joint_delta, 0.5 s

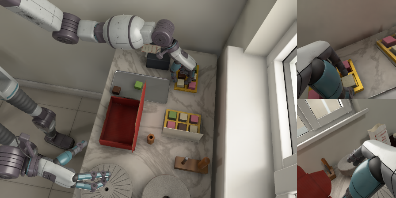R joints -3 15 -12 131 9 -43 68, 544 -71 971, 47 73 -50, 87 -48 11, 119, tips 21 -14 152, 30 130 154, 6 130 155. L joints 23 23 9 92 29 -69 10, 703 432 837, 5 -23 -97, -97 -23 0, 17, tips 21 -33 153, 23 -85 155, 9 -56 79. Torso joints 553. Base. Camera 749 -189 1792, -14 44 -89, 92 38 5

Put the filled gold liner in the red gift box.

L509508501523503469512504t500503500i500498500m500500507
